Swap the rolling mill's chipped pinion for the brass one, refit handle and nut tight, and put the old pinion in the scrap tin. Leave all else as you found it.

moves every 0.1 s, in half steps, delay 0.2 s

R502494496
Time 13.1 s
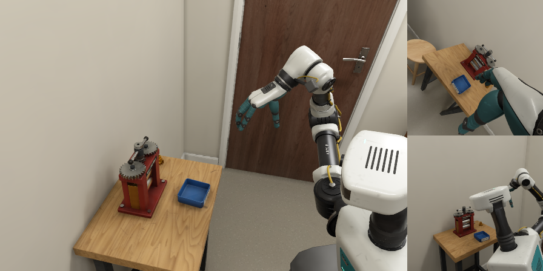C535 R548612431500600500401500485096t515488623i521606624m504606625r487607622l472604602e615623465

hold
Ri501500500r500489501l500498501
Ri502500500m501500500r500458494l502476507
Rm502500500r502437467l506446496
Rm502500500r503451448l507440468
Ri501500500l505464455
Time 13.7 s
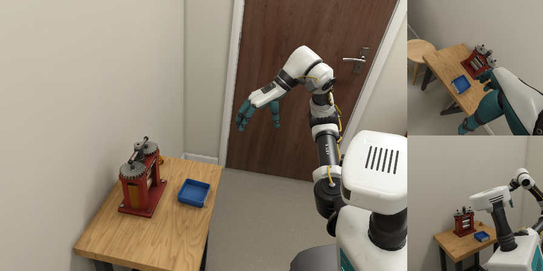C535 R548612430500600500401500485096t515488623i523605624m505606625r488560612l474574609e615623465

Rl501491466
Rl500501485
Rr500501495
R503490498l500500497e491502504
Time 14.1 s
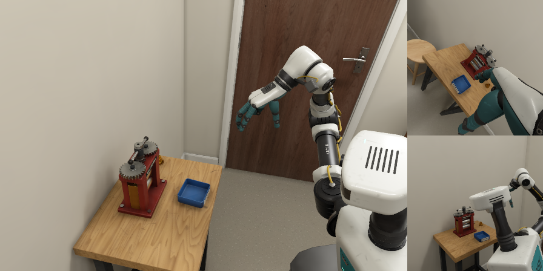C535 R548612430500600500401500485096t515488623i524605624m506606625r490539570l479539562e616623465

R505482496e489498505
R505472496e484490509
R505462496501500502500e475484513
R505454496e466478515
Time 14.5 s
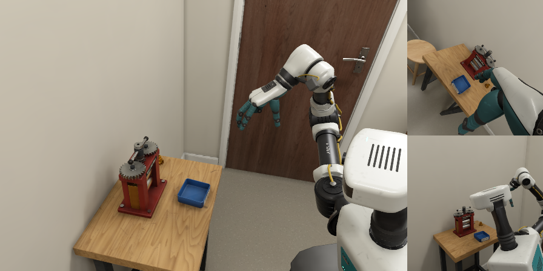C535 R549609431500600500401500485096t515488623i524605624m506606625r490540566l478539559e615621465

R505444496e487458509
R502436496e529428499
R506428495500500503500e558410488
R516428495499500506500e538432495
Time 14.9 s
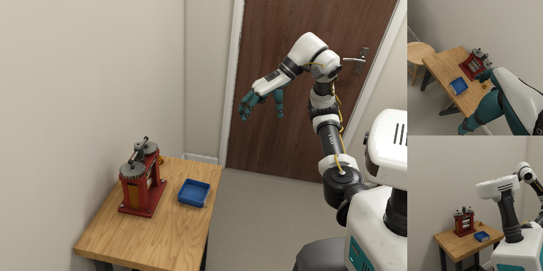C535 R549599431500600500401500485096t515488623i524605624m506606625r490540566l478539559e617611466

R523432498499500508500e512460506
R523434501499500508500e512464506
R523438501500500507500e510466507
R523440498499500506500e500470510
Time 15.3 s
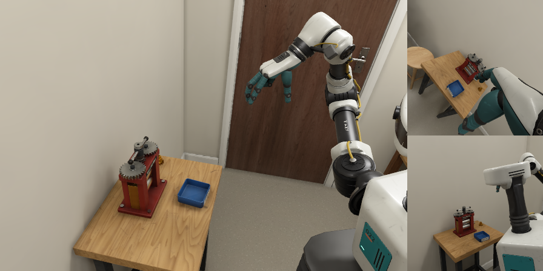C535 R553586431495600499401495485096t515488623i524605624m506606625r490540566l478539559e625598465

R523438498499500506500e506466508
R522436499499500506500e506466508
R523434498500500507500e506466508
R522436499500500507500e506464508
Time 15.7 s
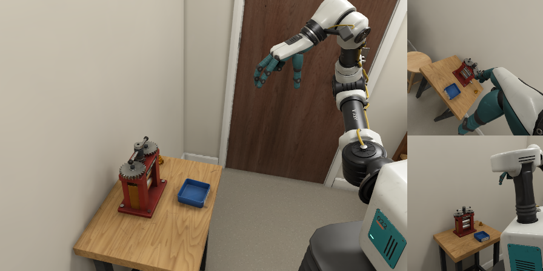C535 R558574432491600499402490485096t515488623i524605624m506606625r490540566l478539559e629589466

R506446498500500503500e496462508
R470468492501500492500e486444505
R431496486503500480500e470428502
R432502485503500480500e456440507
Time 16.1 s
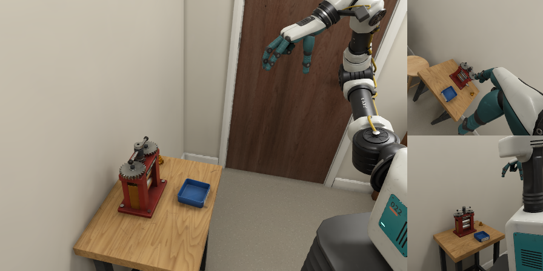C535 R558564432490599499402490484096t515488623i524605624m506606625r490540566l478539559e630579467

R459484488502500489500e473450507
R482466493e485458506
R496454495e501452502
R499454496500500500500e504452502
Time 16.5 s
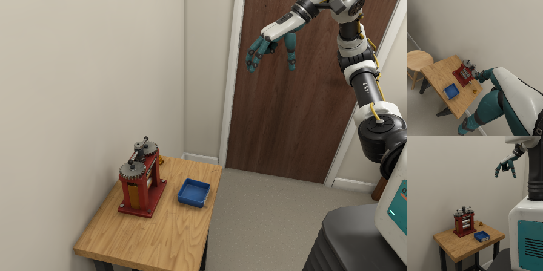C535 R549562431499600500401499484096t515488623i524605624m506606625r490540566l478539559e627565467

R499454496e500458503
R495456494e495462506
R494458495e490466507
R495460496e477482512
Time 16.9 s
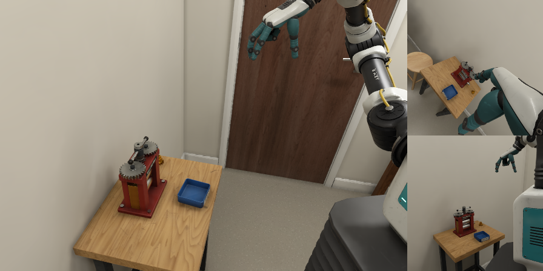C535 R549553431500600500401500485096t515488623i524605624m506606625r490540566l478539559e629554467

R496468495e366574531
R496478495e291620516
Re337592500
Re420542492
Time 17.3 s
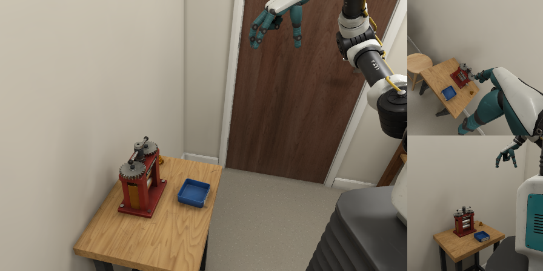C535 R550548431499600499401499485096t515488623i524605624m506606625r490540566l478539559e611561471

Re483508497
R505492494502500499500e503498500
Re504498502
R500492497
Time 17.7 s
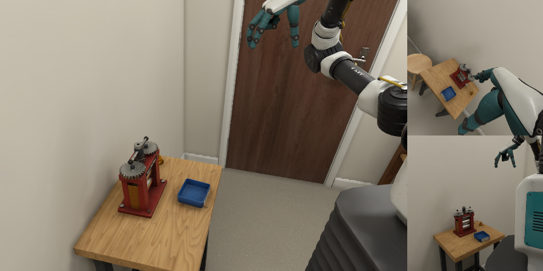C535 R548548431500600500401500485096t515488623i524605624m506606625r490540566l478539559e601566469

B500498500
B500491500
B500481500
B500471500
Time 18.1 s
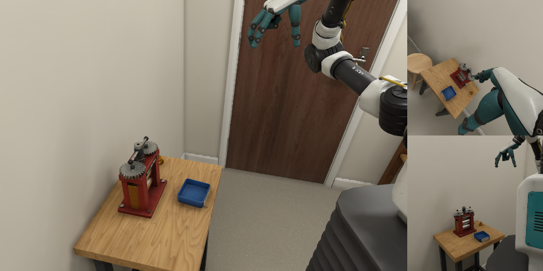C535 R548548431500600500401500484096t515488623i524605624m506606625r490540566l478539559e600566471

B500464500
B500460500
B500460500
B500464500
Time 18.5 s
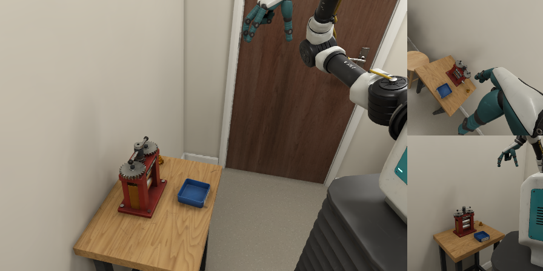C535 R546548447500600500401500485096t515488623i524605624m506606625r490540566l478539559e598566486

B500471500
B500479500
B500489500
hold
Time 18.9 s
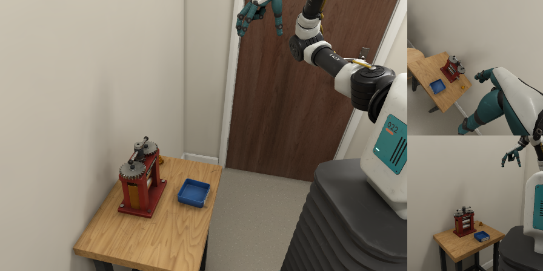C535 R544549461500600500401500485096t515488623i524605624m506606625r490540566l478539559e595567498

hold
hold
hold
hold
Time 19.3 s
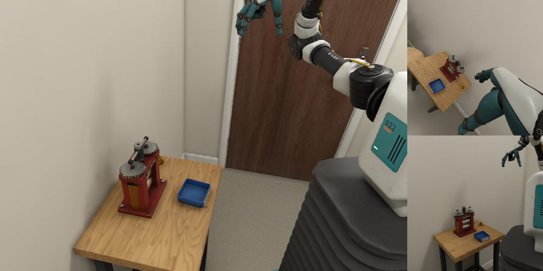C535 R544548460500600500401500484096t515488623i524605624m506606625r490540566l478539559e595567499

hold
hold
hold
hold
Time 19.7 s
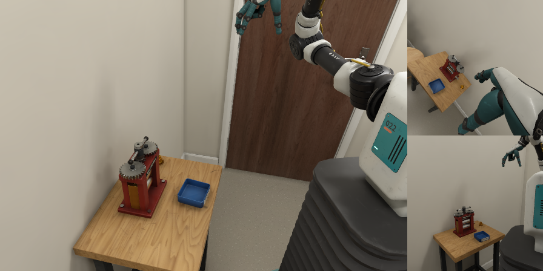C535 R544548461500600500401500485096t515488623i524605624m506606625r490540566l478539559e596566499

R496492495
R492492499498500501500
R482490499497500502500
R473486500495500506500
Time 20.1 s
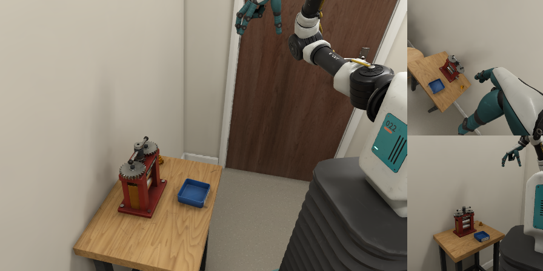C535 R543548461499600499401499485096t515488623i524605624m506606625r490540566l478539559e595566499

R460484499493500510500
R450484502491502511500
R439484505489504513500
R430484506487504512500
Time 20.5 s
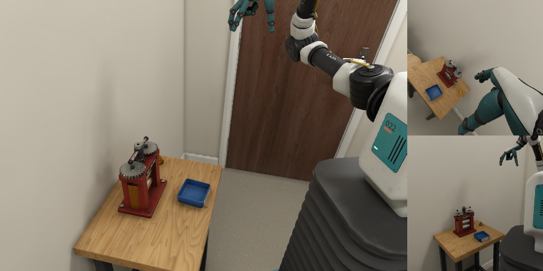C535 R536546462493600494401493485096t515488623i524605624m506606625r490540566l478539559e590569498

R421486508485504513500
R413492509486506515500
R405500510485510513500
R403508509485510511500
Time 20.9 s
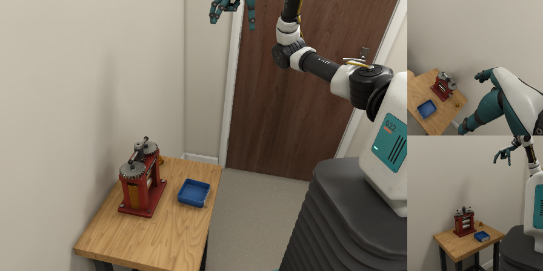C535 R519544464484597484402482490096t515488623i524605624m506606625r490540566l478539559e577575493

R399516507487512509500
R395528505489514508500
R391540500489516505500
R395552495491516501500
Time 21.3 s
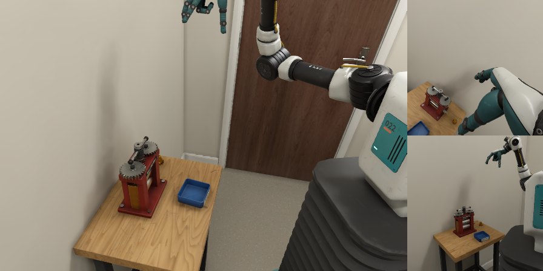C535 R497548465476594475403475500096t515488623i524605624m506606625r490540566l478539559e563583482

R399564487493516498500
R406574480496516495500
R413580472501516492500
R421586463505514489500
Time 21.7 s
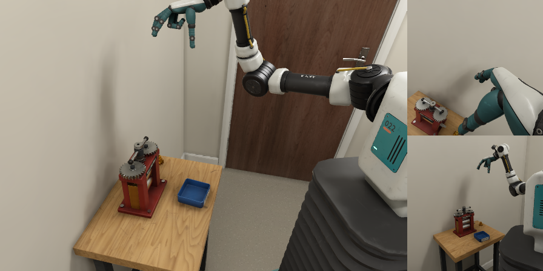C535 R476562463475593473403478512096t515488623i524605624m506606625r490540566l478539559e551592467

R431590453506512488500
R442590448511510487500
R453586445512508486500
R462582441514506485500
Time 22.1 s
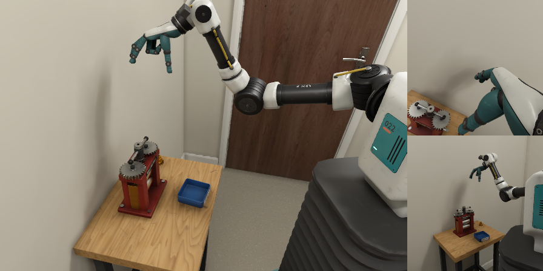C535 R461581455481596478403486520096t515488623i524605624m506606625r490540566l478539559e543600449

R471576440514504485500
R479568441515502487500
R486558443516500488500
R491550447515500489500
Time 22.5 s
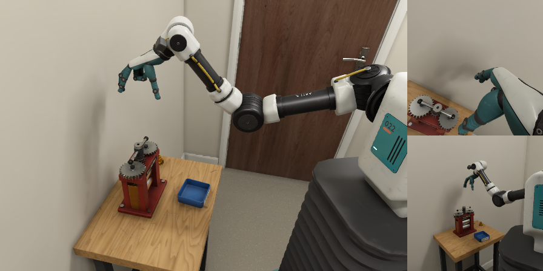C535 R454598443491599488403494522096t515488623i524605624m506606625r490540566l478539559e540605432

R496540454511500492500
R499532461510498493500
R500522470508498494500
R500512480505498496500
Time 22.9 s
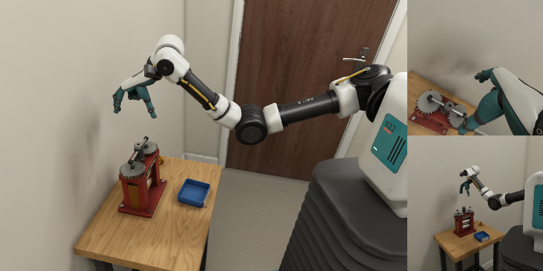C535 R452609433499600498402499521096t515488623i524605624m506606625r490540566l478539559e540607422

R502504489503500498500
hold
hold
hold
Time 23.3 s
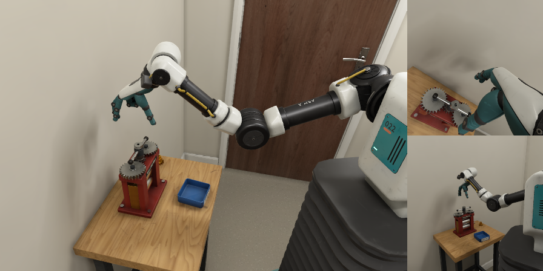C535 R452610431501600500402501521096t515488623i524605624m506606625r490540566l478539559e540607419

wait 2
R504492499
R506492498
hold
R503496498
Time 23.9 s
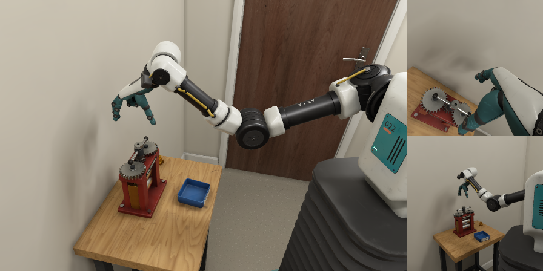C535 R453610431500600500402500521096t515488623i524605624m506606625r490540566l478539559e540607419

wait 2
R503506498501514502500t500510501i500486501m500489500
R503516498501528502500t500512501i500485501m500488500
R504522495500534500500t500514501i500488500m500488500
R502520496500536500500t500512500i500489500m500488500
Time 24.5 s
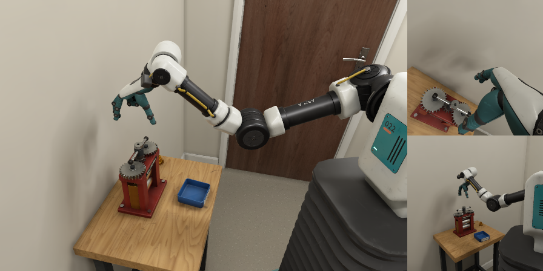C535 R453611432500600500404500527089t515494624i524596626m506600625r490540566l478539559e541609417

R503522498500536500500t500512500i500488500m500488500
R503522498500536500500t500512500i500488500m500488500
R504522499500534500500t500511500i500489500m500488500
R503520498500534500500t500510500i500495500m500489500
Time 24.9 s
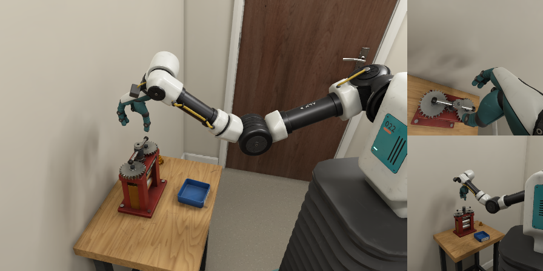C535 R453616431500600500414500551058t515510624i524581626m506584625r490540566l478539559e542610413

R503520498500536500500t500503500i500496500m500495500
R503520498503536500500t500503500m500497500
R503522498503536500500t500501500
R502520496500534500500t501510498i499495499m500494498r500500498l501501499
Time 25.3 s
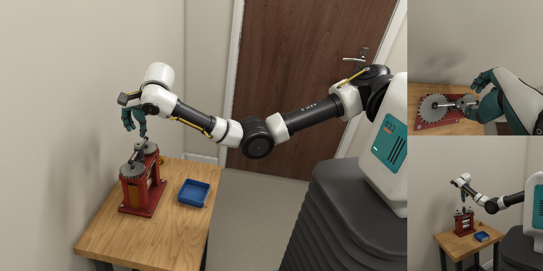C535 R453622431500600500432500573038t515519625i524572626m506573625r490540566l478539559e542609410

R503520498500534500500t500504499i500498499m500498499r500501500l501500500
R504520499500534500500t499500500i500501500m500501500r500500501
R504526499500528500500t499497501r500500501l500500501
R503526498500520500500
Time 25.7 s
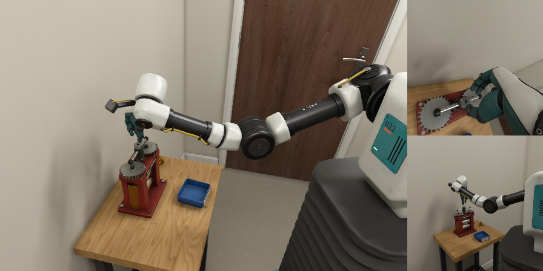C535 R453627431500600500452500588030t515525624i523570625m506570624r490540566l479539559e541606408

R503526498500510500500
R502520496t500505500i500495500m500495500
R503512498i500490500m500490500
Rt500505500i500495500m500494500
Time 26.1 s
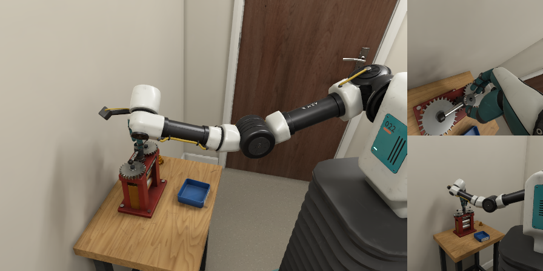C535 R453633431500600500461500592031t515524624i523570625m506570625r490540566l479539560e541606407

Rt500499500i500495500m500496500
Rt501508498i500497499m500498499
Rt502523493i499490496m500491496r500500497l500500498
Rt504536486i498484494m499486493
Rt505538483i497483493m499485492r500500497l501500497
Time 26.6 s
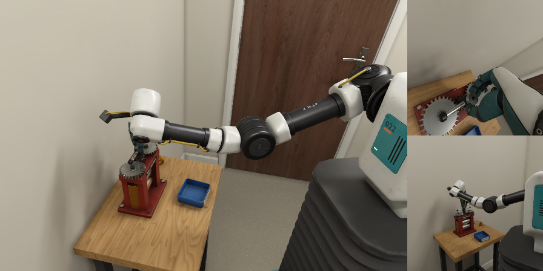C535 R453634431500600500461500592022t515526624i524563625m506563625r490540566l479539560e541607407

R503494500501496502500i497482493m499484492r500500497
R503494500501488502500r500500497l501501497
R501494502500480500500t505535484m500484493r500500497
R501494502500470500500t504534486i496483494m501485494r500500497l500500498
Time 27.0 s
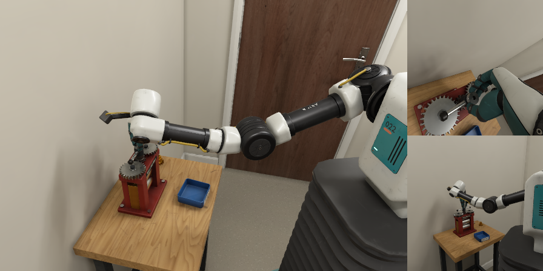C535 R453634431500600500458500591018t514529624i525562625m505562624r490540562l479539556e542608407

R501494502501460502500t503532487i496484494m501486494r500500497l500500498
R501496502501450502500t503529488i496486495m500487494l500500498
R501496502500436500500t503527490i497487495m499488495r499501498l500501498
R501496502500422500500t502524492i497488496m500490496
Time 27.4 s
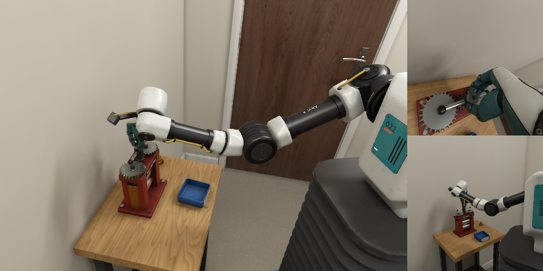C535 R453634431500600500435500576019t515529624i524562625m506562624r491540558l479540553e545614410

R501496502500412500500m500491496r500501499l500501499
R503496500500408500500t500524492r500502499l500501499
R503496500501408502500i498488496
R503496500501408502500t500526491i498487496m500490496
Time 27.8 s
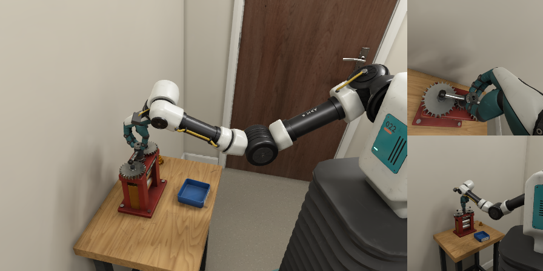C535 R453634431501600500406501534019t517528624i524563625m506561624r490541557l478541552e548620419

R503496500500408500500t500527490i498486495
R503496500498408501500t500528490i498485495
R503496500498406501500t499527490m500489495
R503496500500408500500
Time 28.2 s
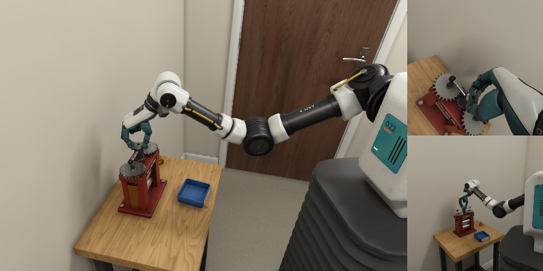C535 R453634431501600501405501469019t517529624i524563625m506562625r490542556l478542551e546616431

R503496500498428501500
R503496500498462501500t499525491i497486495
hold
hold
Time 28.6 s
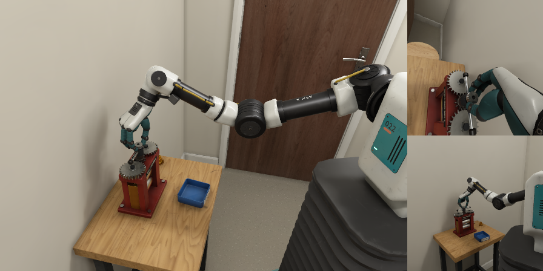C535 R453634431500600500435500424019t516529624i525563625m506562625r490542556l478542551e541605434

hold
R503496500t500513497i498493498m500494498
R503496500500502500500t501500500i500499500m500499500
Rt500498500i500502500m500502500
R503496500501508502500t500496500i500504500m500504500
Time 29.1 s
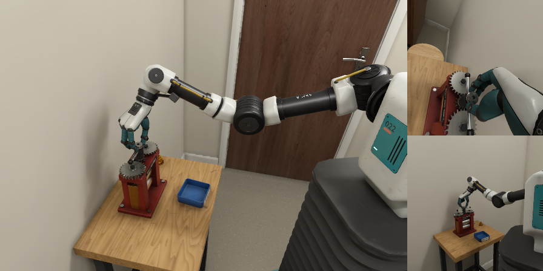C535 R453634431500600499437500422020t516528624i525563625m506563625r490542556l478542551e541605434

R504496499503540500500t499494500i500507500m500507500r500499502l500499501
R503496498502574499500t499495500i499507500m500507500r500497503l501497503
R504496495500594500500t499498500i499504500m500504500r500499506l501498505
R504496495500604500500i499501500r500499504l500499503
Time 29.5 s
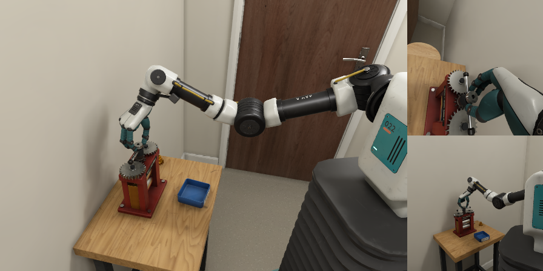C535 R453634431500600501423501436031t516523624i525570626m506569625r490542557l478541552e545613433

R502496496500610500500i499499500r500500503l500500502
R500496497501612502500r500500502l500500502
R500496497501614502500r500500502
R502496496502614499500t500501500i500498500m500499500r500500503l501500503
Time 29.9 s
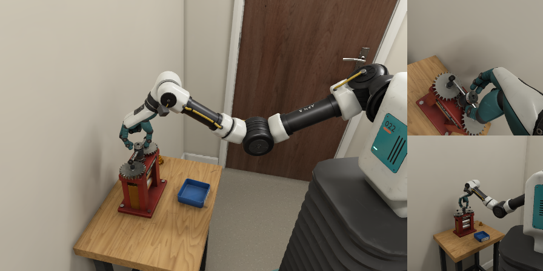C535 R453634431500600499400500506035t515522624i524572626m506571625r490540562l478539556e548620421

R502496496502610499500t500505500i500494500m500495500
R502496496502604499500r500500502
R503496498502584499500t500505500i500494500m500495500l500500501
R503494498502548499500t500502500i500498500m500499500
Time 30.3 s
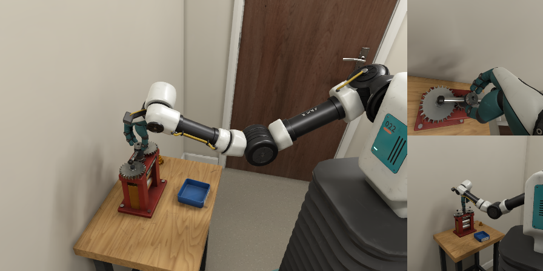C535 R453634431500600499435501576028t515525624i523568626m506568625r490540566l479539559e544612409

Rt501512497i499495498m500496498r500500498l500500499
R503496500500500500500t503522493i499490496m500492496r500500497l501500497
R503496500500482500500t503524492i499489496m500491496r500500497
R503494500500448500500t503525491i499489496m499491496r500500497l501500497
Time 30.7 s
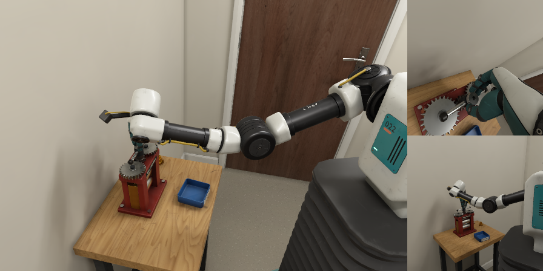C535 R453634431500600500461501592021t515528624i523563625m506564624r490540564l479539558e541607407

R501494502500418500500r500500497
R501494502501398502500t502523491m500492497r500500497l500500498
R501494502501388502500t502522492r500500497l500500498
R501494502501384502500t502521493i498490497m500493498l500501498
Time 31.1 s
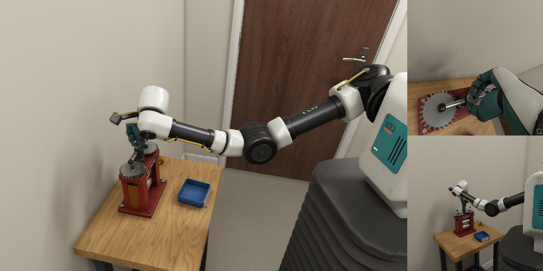C535 R453634431501600500421501561019t515529624i524563625m506563623r490540561l479539555e546617412

R501494502498384501500t501520493m499494498r500501497l500501498
R502494499498382501500t501519494i498491497l500501498
R502494499500384503500t500518494m500495498
R503494500500388503500r499501499l500501499
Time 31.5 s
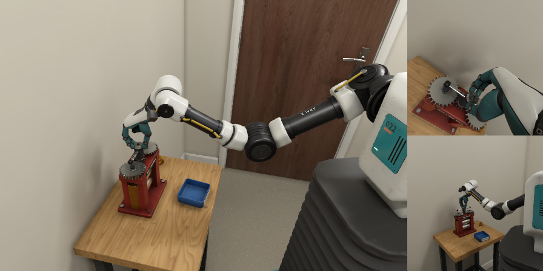C535 R453634431501600500400501494019t516529624i524564625m506563624r491540558l479540553e547619427

R503494500498396501500t500515496i499492498m500496499
R502494499498428501500t500507498i499496499m500498499
R502494499t500499500i499500500m499500500r501499500l500499500
R503494500500516503500t500497500i500502500m500502500
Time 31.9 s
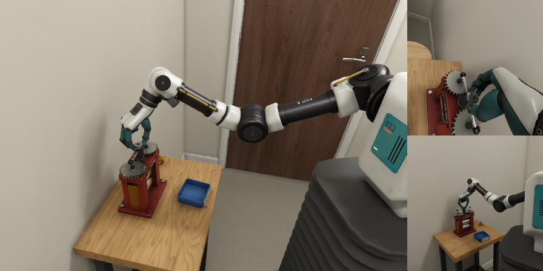C535 R453634431501600500433501425020t516529624i524564625m506564624r490541557l478541551e541606434

R503494500501558502500t500496500i500504500m500504500
R503496498500586500500t500496500i500503500m500504500
R502496496500602500500i500502500m500502500
R502496496500610500500t499498500m500502500r499500503l501500502
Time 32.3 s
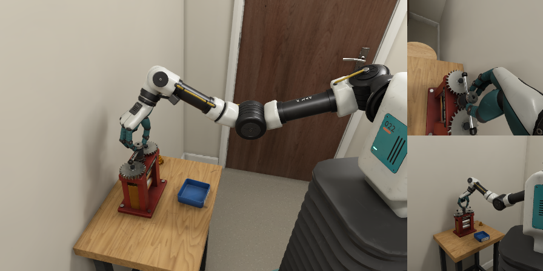C535 R453634431500600500413500451029t516524624i524568625m506567624r491540557l478540551e545614432

R502496496500612500500i500502500m500502501r499499504l501499505
R502496496501614502500m501502501r499500507l500499504
R502498496502614499500m501502501r500501504
R502498496502612499500t500504500i500496500m501496500r500501505l500500504
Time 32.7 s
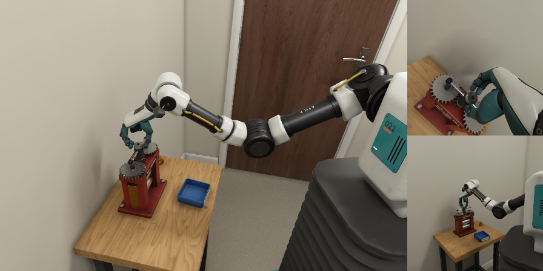C535 R453633431500600499404500529033t515523624i524570625m506570625r490540561l479539556e548620419

R500496497502606499500r500500503
R503496498502596499500i500496500m500495500
R503494498503562500500t500498500m500499500
R503494498503524500500t501507499i499497499m499498499r500500499l501500500
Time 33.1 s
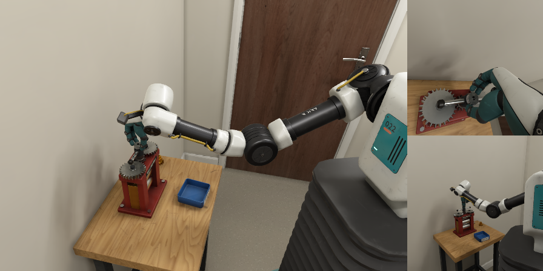C535 R453634431500600499444501583027t515525624i524567625m507566625r490540566l478539559e542610408

R502496499t502521494i499491497m499492496r500500497l501501498
R503496498499494498500t504534488i498485495m499485494l501500497
R503496500500464500500t504536485i498484495m499485494r500500497
R501496502500428500500i498483494m500484493r500500497l500500498
